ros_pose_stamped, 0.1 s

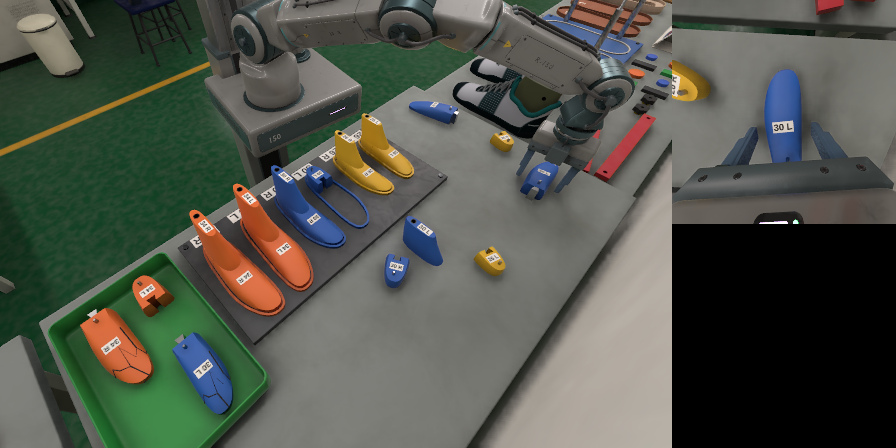R 658 349 10, 0 -1 -100, 96 29 0, 75. Base. Camera 830 -324 563, -49 33 -81, 57 82 -1
pose: {position: {x: 0.6578, y: 0.3493, z: 0.0099}, orientation: {x: 0.598, y: 0.802, z: -0.002, w: 0.003}}
gripper: {position: 0.0752}
base: {forward: 0.0000, left: 0.0000, turn_left: 0.000}

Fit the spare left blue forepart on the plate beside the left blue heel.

pose: {position: {x: 0.6579, y: 0.3495, z: 0.0101}, orientation: {x: 0.598, y: 0.802, z: -0.001, w: 0.003}}
gripper: {position: 0.0352}
base: {forward: 0.0001, left: 0.0000, turn_left: 0.000}
